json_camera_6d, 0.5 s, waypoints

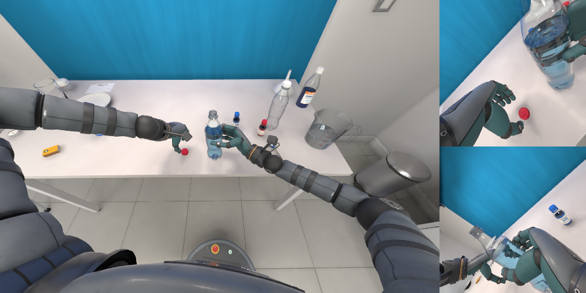R -19 -37 532, -100 -2 1, 2 -80 60, 49, tips 16 15 124, 21 79 125, 4 79 125, -12 79 122, -28 77 109. L -152 -9 594, 0 61 80, -24 77 -59, 48, tips 15 -15 124, 21 -78 125, 4 -78 125, -12 -79 122, -27 -81 109. Camera 530, 0 -60 -80
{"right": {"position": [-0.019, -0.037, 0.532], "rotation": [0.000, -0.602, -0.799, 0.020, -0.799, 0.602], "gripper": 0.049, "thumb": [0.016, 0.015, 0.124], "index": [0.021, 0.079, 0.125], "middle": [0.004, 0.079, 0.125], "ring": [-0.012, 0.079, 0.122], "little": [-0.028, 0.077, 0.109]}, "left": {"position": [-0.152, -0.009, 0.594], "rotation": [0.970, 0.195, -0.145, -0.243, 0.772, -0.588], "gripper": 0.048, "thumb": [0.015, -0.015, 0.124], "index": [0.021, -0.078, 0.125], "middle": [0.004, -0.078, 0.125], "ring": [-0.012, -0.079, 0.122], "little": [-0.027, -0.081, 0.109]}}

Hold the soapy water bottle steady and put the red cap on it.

{"right": {"position": [-0.019, -0.037, 0.533], "rotation": [-0.003, -0.604, -0.797, 0.021, -0.797, 0.603], "gripper": 0.034, "thumb": [0.016, 0.042, 0.118], "index": [0.020, 0.064, 0.122], "middle": [0.004, 0.071, 0.123], "ring": [-0.013, 0.075, 0.121], "little": [-0.028, 0.077, 0.109]}, "left": {"position": [-0.152, 0.015, 0.626], "rotation": [0.970, 0.194, -0.145, -0.242, 0.772, -0.588], "gripper": 0.045, "thumb": [0.015, -0.016, 0.124], "index": [0.021, -0.077, 0.125], "middle": [0.004, -0.076, 0.125], "ring": [-0.012, -0.077, 0.122], "little": [-0.027, -0.079, 0.109]}}
